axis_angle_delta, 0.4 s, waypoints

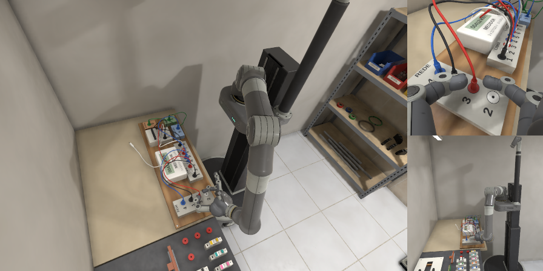R 397 277 941, 38 -82 -42, -91 -42 0, 23, tips 0 -24 158, 30 121 160, 0 22 160, -30 120 161. Base. Camera 681 671 1952, -34 -55 -76, -90 41 11

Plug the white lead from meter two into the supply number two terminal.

position: -0.4 4.4 6.3; rotation: 0.49 -0.86 -0.15 1.0; gripper: 2.5; thumb: 0.0 -0.2 0.0; index: 0.0 0.3 -0.3; middle: 0.0 0.1 0.0; ring: 0.0 0.5 -0.4
base: 0.0 0.0 0.0
